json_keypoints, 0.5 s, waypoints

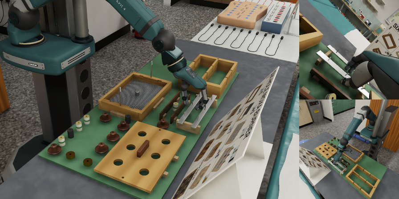R 38 697 58, 0 0 -100, -1 100 0, 26, tips 15 26 125, 24 67 125, 6 67 125. Base. Camera 960 985 664, -76 -37 -53, -46 89 3
{"arm": {"points": [38.1, 697.7, 177.6, 38.0, 674.5, 57.6, 37.7, 720.4, 57.5], "thumb": [15.0, 26.3, 124.7], "index": [23.8, 67.0, 125.1], "middle": [6.1, 67.4, 125.4]}, "base": [0.0, 0.0, 0.000]}

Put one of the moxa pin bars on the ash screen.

{"arm": {"points": [38.1, 697.7, 170.0, 38.0, 679.5, 50.0, 37.7, 715.9, 50.0], "thumb": [15.0, 32.3, 124.7], "index": [23.8, 63.0, 125.1], "middle": [6.1, 62.3, 125.3]}, "base": [0.2, 0.0, 0.000]}
